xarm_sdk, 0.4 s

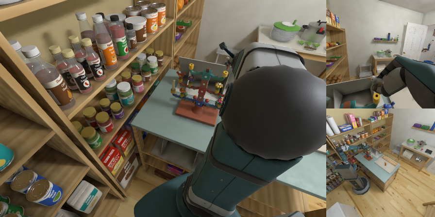R 455 -373 404, 67 -9 -73, 12 -97 23, 8, tips 16 30 124, 15 61 126, 7 45 63. Base. Head -23 49. Camera 12 142 776, 61 -26 -75, -39 -92 0
arm.set_servo_cartesian([454.6, -372.9, 403.9, 162.5, -39.7, 18.4])
arm.set_gripper_position(70)
arm.move_thumb(15.7, 30.3, 124.2)
arm.move_index(15.3, 61.4, 125.5)
arm.move_middle(6.8, 45.0, 63.3)
base.move(0.0, 0.0, 0.0)
head.move(-22.9, 48.7)

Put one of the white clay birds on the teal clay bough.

arm.set_servo_cartesian([454.9, -372.9, 399.4, 162.1, -40.1, 18.6])
arm.set_gripper_position(0)
arm.move_thumb(16.0, 37.3, 122.3)
arm.move_index(16.4, 54.8, 123.4)
arm.move_middle(6.7, 45.0, 63.2)
